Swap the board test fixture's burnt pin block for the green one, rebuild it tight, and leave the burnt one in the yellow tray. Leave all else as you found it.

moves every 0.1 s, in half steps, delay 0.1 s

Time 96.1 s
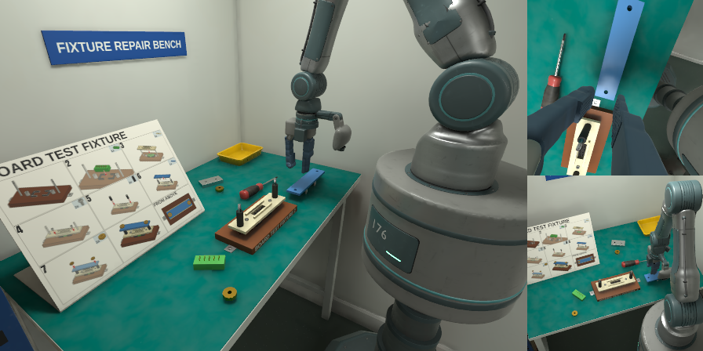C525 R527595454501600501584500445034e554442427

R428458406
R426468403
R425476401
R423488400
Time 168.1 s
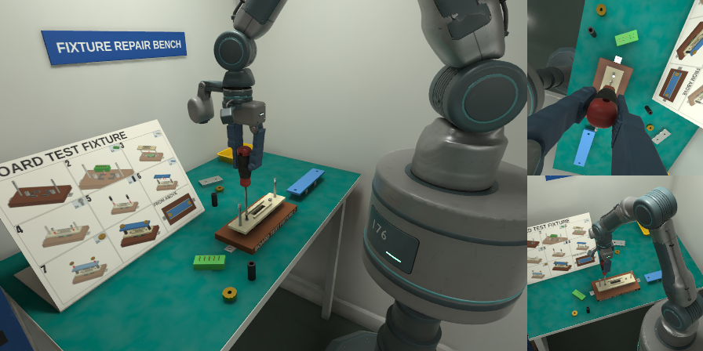C525 R485575413500600500406500533031e548439401

R505500483498388501500
R508500485498388500500
R511500487498386500500
R513500489498388499500
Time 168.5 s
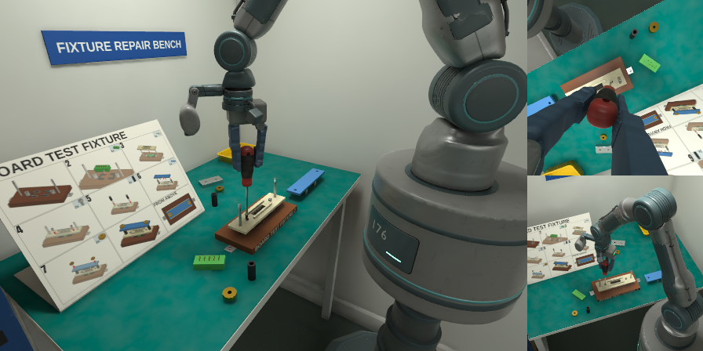C525 R486575411500600500411500454031e549439400

R514500491498388499500
R516500493501388498500
R516500494502386499500
R517500498502386499500
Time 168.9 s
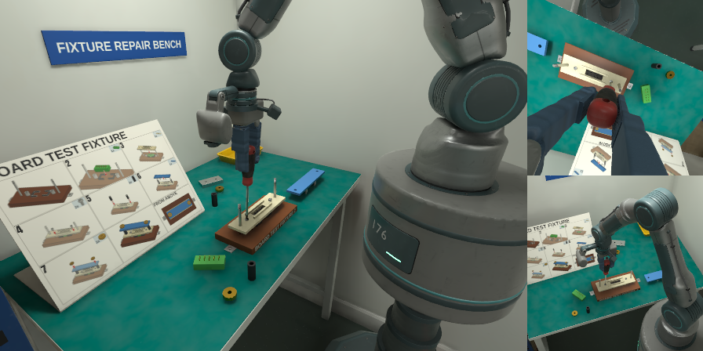C525 R488575409499600500473500404031e550438399

R515500502501388498500
R514500505502388498500
R513500508502388498500
R512500508503388499500
